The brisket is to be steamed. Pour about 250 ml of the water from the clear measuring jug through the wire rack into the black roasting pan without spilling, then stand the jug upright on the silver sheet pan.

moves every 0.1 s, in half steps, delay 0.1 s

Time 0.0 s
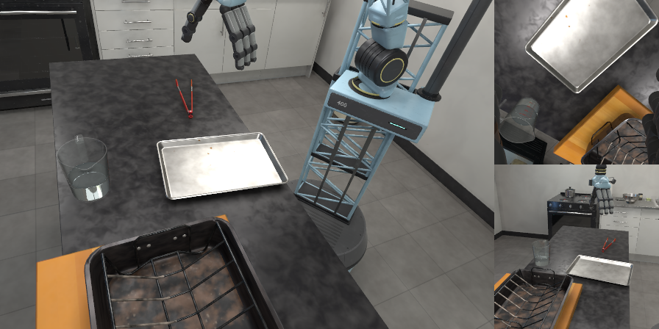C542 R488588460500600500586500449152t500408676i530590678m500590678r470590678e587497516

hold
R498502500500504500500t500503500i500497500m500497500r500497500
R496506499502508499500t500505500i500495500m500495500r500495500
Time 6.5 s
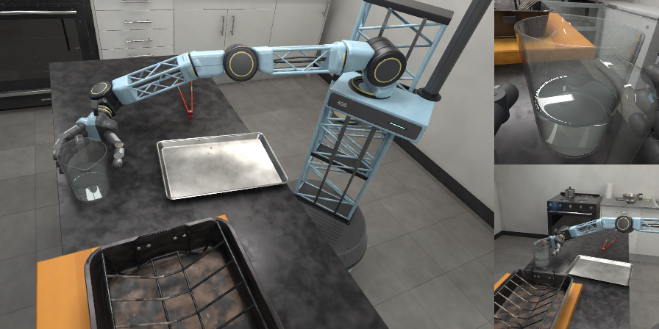C542 R407671428511514402401500489126t500425677i530574678m500574678r470574678e507625519

R503504480t500504500i500498500m500498500r500498500
Rt500509501i500494501m500494501r500494501
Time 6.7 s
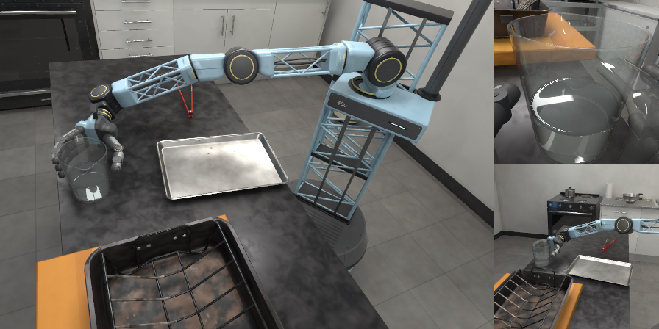C542 R407671426511514402401499489123t500427677i530573679m500573679r470573679e507625518

Rt500501500i500501500m500501500r500501500
Rt500496498i500502499m500501499r500501499
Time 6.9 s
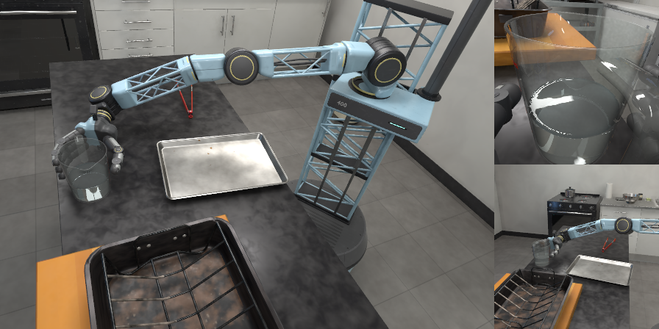C542 R407671426511514402401500489116t500431678i530570679m500570679r470570679e507626517

Rt500497498i500503499m500499499r500499499
Rt500501498
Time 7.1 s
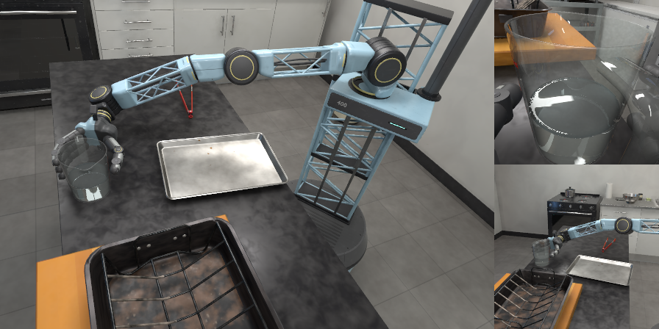C542 R407672425511514402401500489121t500427676i530573678m500571678r470571678e507625517

Rt500504500m500495500r500495500
Rt500505500m500495500r500495500
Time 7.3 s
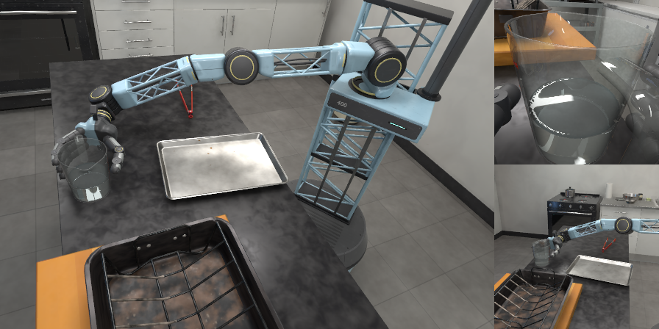C542 R407672425511514402401500489118t500429676i530573678m500570678r470570678e507625517

Rm500495500r500495500
Rt500502500m500495500r500495500
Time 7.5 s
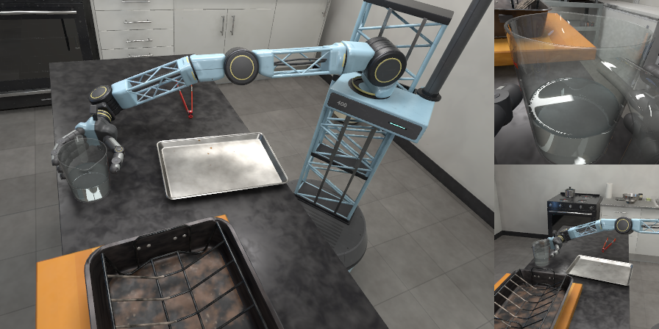C542 R407672425511514402401500489111t500431676i530573678m500566678r470566678e507625517

Rm500495500r500495500
Rt500502500m500495500r500495500
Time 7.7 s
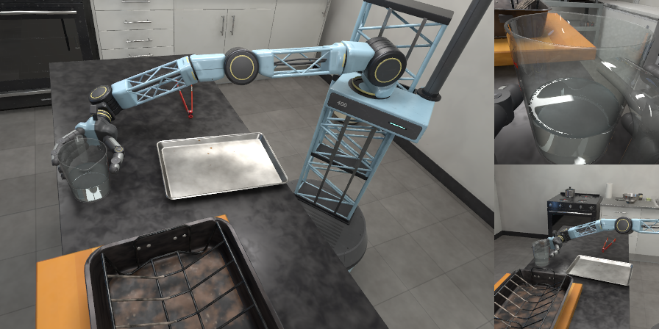C542 R407672425511514402401500489108t500432676i530573678m500563678r470563678e507625517

Rm500495500r500495500
Rt500503500m500499500r500495500
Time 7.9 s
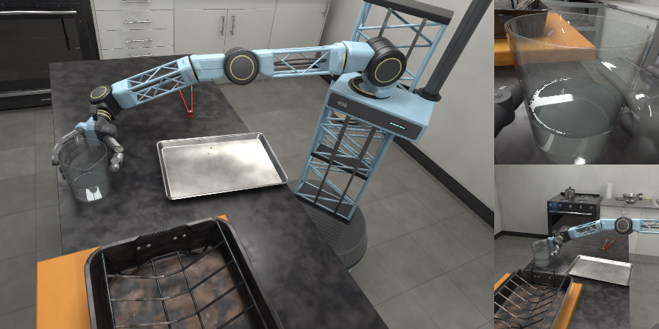C542 R407672425511514402401500489106t500432676i530573678m500562678r470561678e507625517

Rt500503500r500495500
Rt500499500r500495500
Rt500503500i500497500m500497500r500498500
Rt500513501i500493501m500492500r500494500
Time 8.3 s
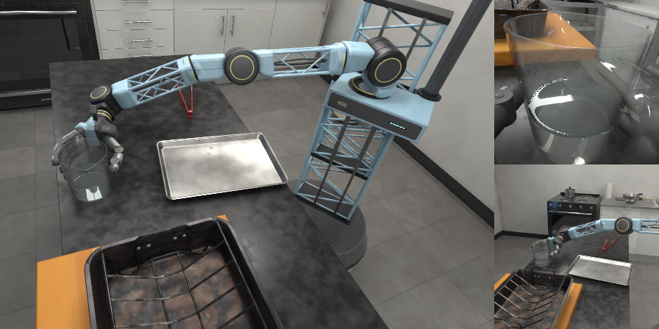C542 R407672425511514402401500489105t500433676i530573678m500562678r470558678e507625517

Rt500523500i500488501m500488500r500490500
Rt500525500i500489502m500487501r500488500
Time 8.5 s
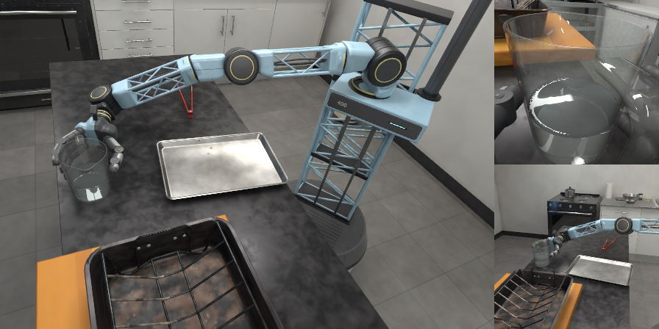C542 R407672425511514402401499489103t500435676i530569678m500560678r470557678e507625517

Rt500525499i500490501m500485500r500485500
Rm500484500
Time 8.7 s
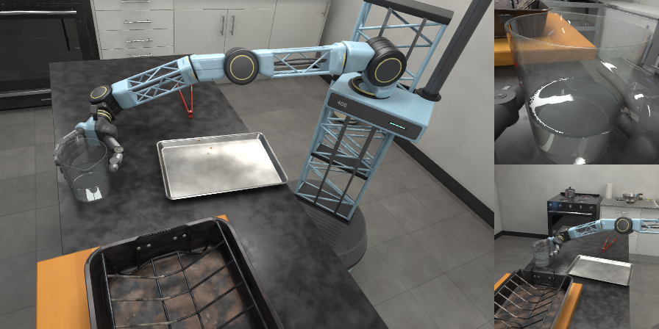C542 R407672425511514402401499489101t500436676i530565679m500560678r470557678e507625517

Ri500493500r500485499
Rt500525499
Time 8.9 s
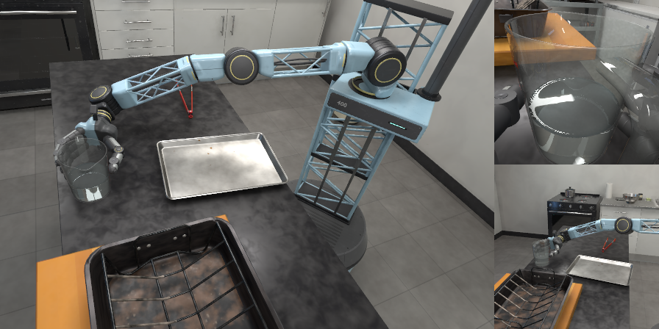C542 R407672426511514402401499489101t500436676i530564679m500560678r470557678e507625517

hold
R500492500
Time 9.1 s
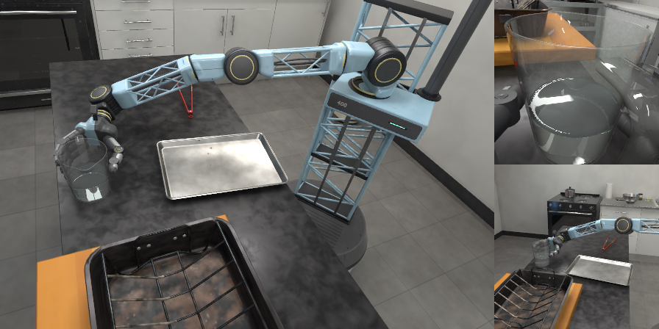C542 R407672426511514402401499489101t500436676i530564679m500560678r470556678e507625517

R500484500
R500466500
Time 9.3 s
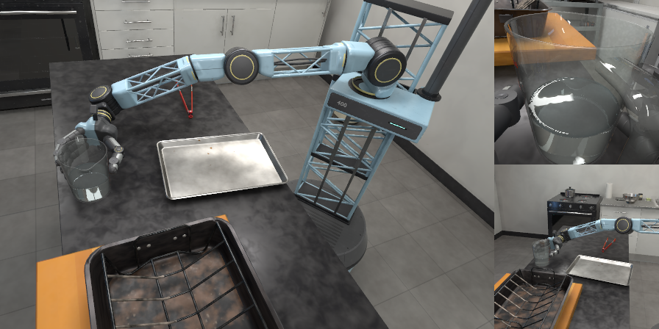C542 R407671425511514402401500489101t500436676i530564679m500560678r470556678e507624518

R500448500
R500438500
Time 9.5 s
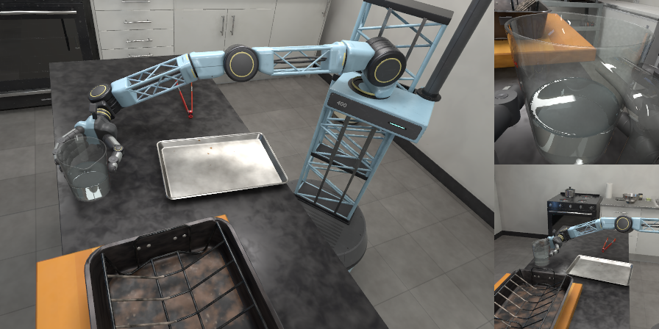C542 R407668425511514402401500489101t500436676i530564679m500560678r470556678e506619519

R502436500
R502444500
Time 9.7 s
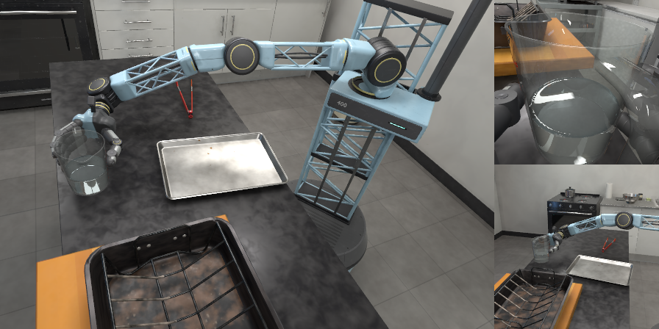C542 R407663425511514402401500489101t500436676i530564679m500560678r470556678e506616519

R502456500
R502478500e499482494
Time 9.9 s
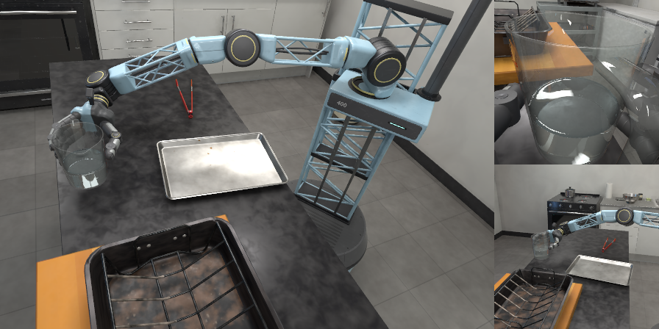C542 R407656425511514402401499489101t500436676i530564679m500560678r470556678e506608520

R500490500498500500500
hold
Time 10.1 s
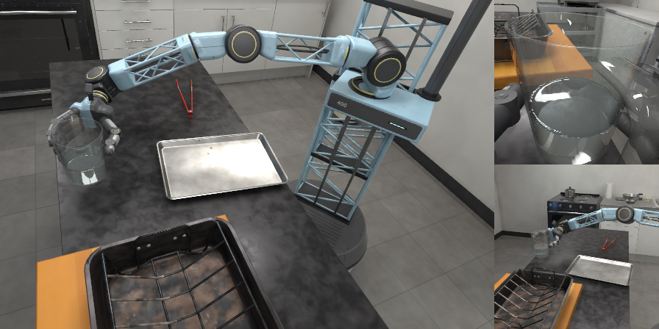C542 R407654426511515402401500489101t500436676i530564679m500560678r470556678e506607520

hold
R502496500
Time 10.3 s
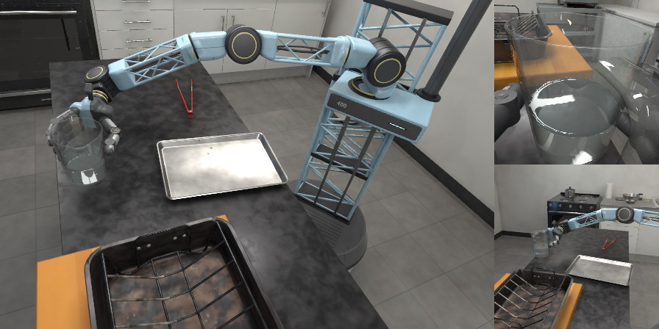C542 R407654425511514402401500489101t500436676i530564679m500560678r470556678e506608519

hold
R502492500
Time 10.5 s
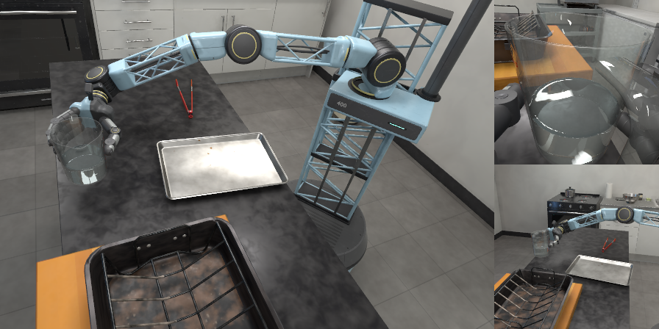C542 R407654425511514402401500489101t500436676i530564679m500560678r470556678e506607519

R505480497
R511464488
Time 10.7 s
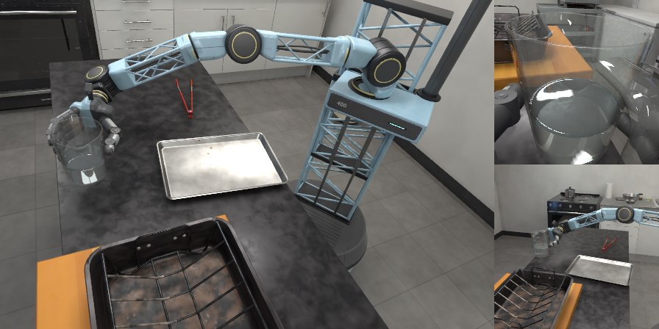C542 R407654425511514402401500489101t500436676i530564679m500560678r470556678e506607519

R526452469
R540446450
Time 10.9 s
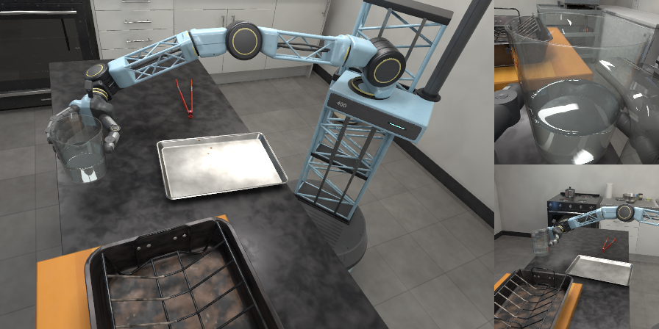C542 R408649424511514402401500489101t500436676i530564679m500560678r470556678e507599520

R556448435502500500500
R564450428
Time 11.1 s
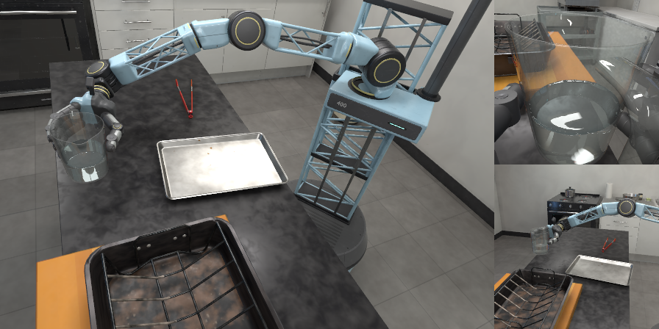C542 R413644417511514402401500489101t500436676i530564679m500560678r470557678e509588519

R565450425502500500500
R563450424504500501500
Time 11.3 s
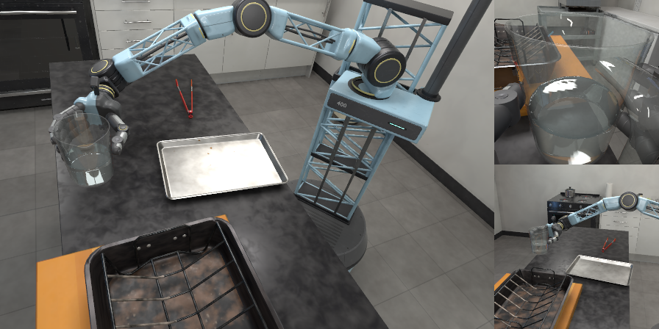C542 R420639409510515402401500490101t500436676i530564679m500560678r470556678e511579517

R564450427505500503500
R566450427507502504500
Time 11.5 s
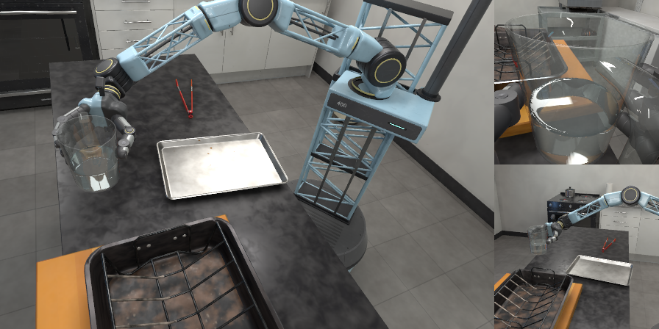C542 R427634401510516402401499490101t500436676i530564679m500560678r470556678e515570515

R567454423509502504500
R567458423511500505500e542426458
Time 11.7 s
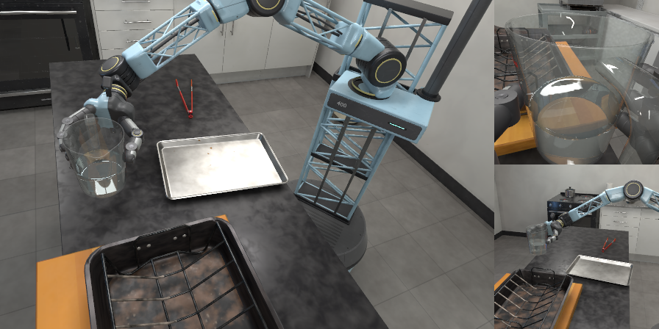C542 R434630393509519402400498491101t500436676i530564679m500560678r470556678e519562512

R567462421513500507500
R570466420515502507500
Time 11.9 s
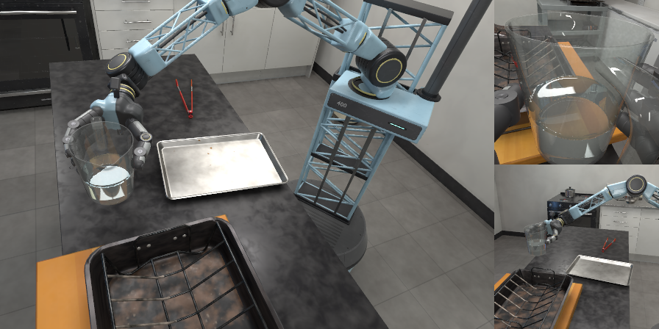C542 R439627387508523403400497491101t500436676i530564679m500560678r470556678e521558509

R572472420519502508500
R572478420520502511500
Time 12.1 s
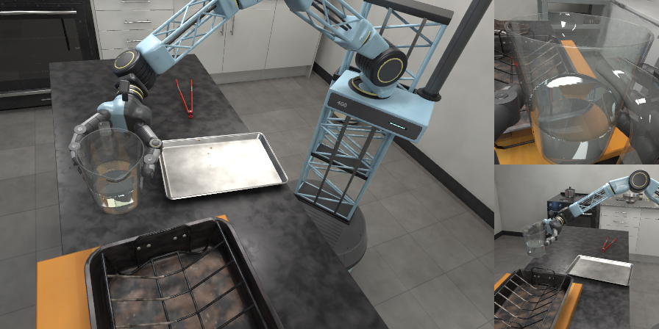C542 R449623376507530405401494491101t500436676i530564679m500560678r470556678e529548502

R572484418524502512500
R574492419526502512500
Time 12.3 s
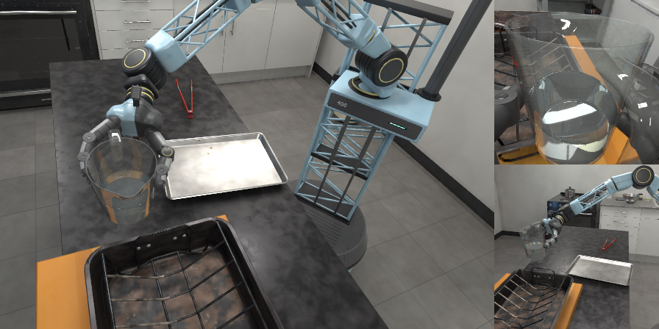C542 R454622370505535407401491491101t500436676i530564679m500560678r470556678e532545499

R572498418528502513500
R572510420530502513500
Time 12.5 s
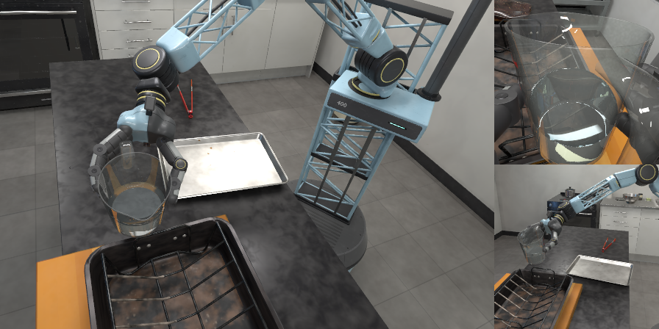C542 R464621359502547412401487491101t500436676i530564679m500560678r470556678e542538488

R567518421530502513500e558484425
R564528427531502515500e549496431
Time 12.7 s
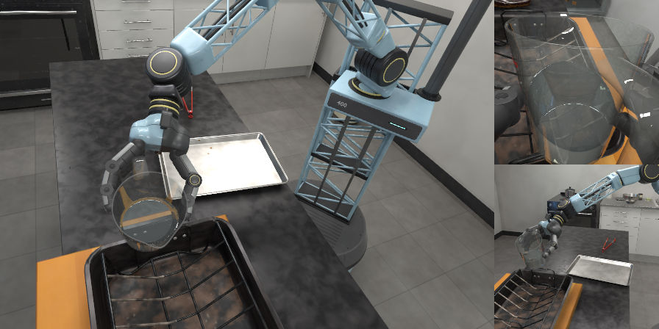C542 R469623352500554416402484490101t500436676i530564679m500560678r470556678e545536484

R554536436533502516500e545504430
R545542447531500515500e544512426
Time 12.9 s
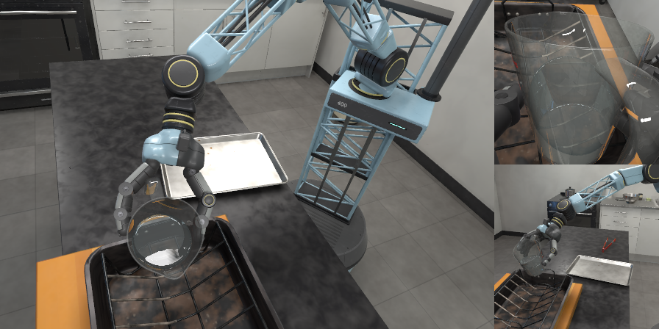C542 R476626344497563422403480488101t500436676i530564679m500560678r470556678e550536476

R532548460529500515500e541520427
R520550476528502513500e540522431
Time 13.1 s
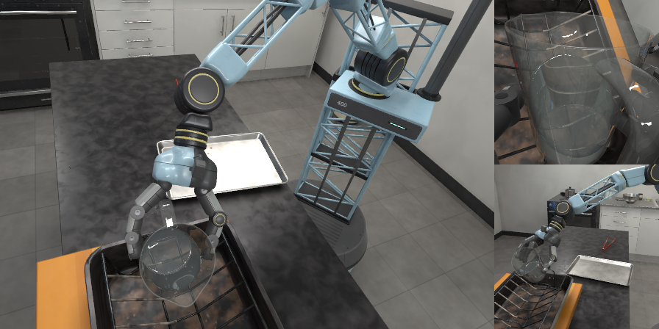C542 R482633337492573432404476485101t500436676i530564679m500560678r470556678e557539465

R509544488522502509500
R505534495517500508500
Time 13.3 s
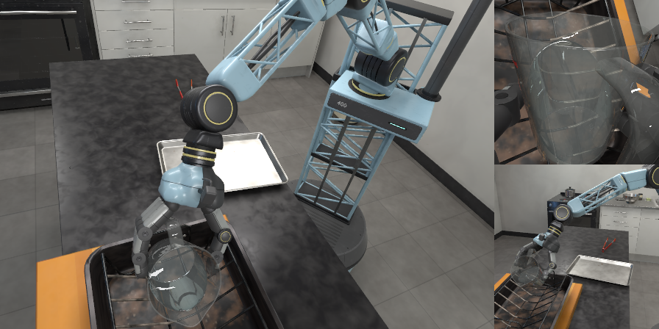C542 R483638335489579440405473483101t500436676i530564679m500560678r470556678e561541459

R502524500513500507500
R500510500509500506500
